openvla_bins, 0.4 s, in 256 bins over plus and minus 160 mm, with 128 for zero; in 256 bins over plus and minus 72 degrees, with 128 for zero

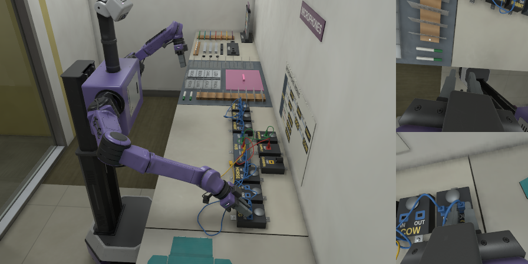R 182 291 1175, 72 61 34, -6 54 -84, 15. L -88 -402 1895, 19 93 32, -12 35 -93, 28. Base. Camera 951, 0 -84 -54

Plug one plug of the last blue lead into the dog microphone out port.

126 142 137 128 128 128 0 128 128 128 128 128 128 75 128 128 128
